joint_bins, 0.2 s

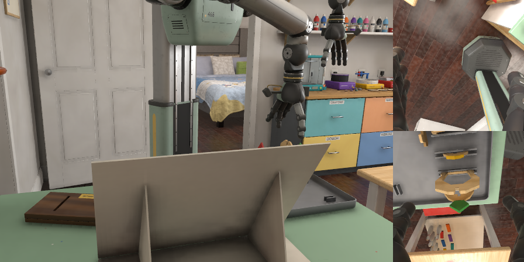R joints 87 17 -109 97 -70 -5 20, 474 -49 179, 0 0 -100, -87 50 0, 115, tips 0 -67 145, 23 99 132, 0 66 147, -23 100 131. L joints 133 65 -129 124 -81 14 -126, 424 351 371, 0 0 -100, 0 -100 0, 126, tips 0 76 145, 23 -74 147, 0 -74 147, -23 -74 147. Torso joints 840. Base. Camera 1003 -1040 439, -67 70 -25, 72 69 1

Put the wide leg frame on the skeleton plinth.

123 127 125 124 132 124 125 222 128 132 128 128 127 129 128 125 127 128 127 129 128 128 128 128 128 128 128 255 128 128 128 128 128 128 128 128 128 128 128 128 128 128 128 128
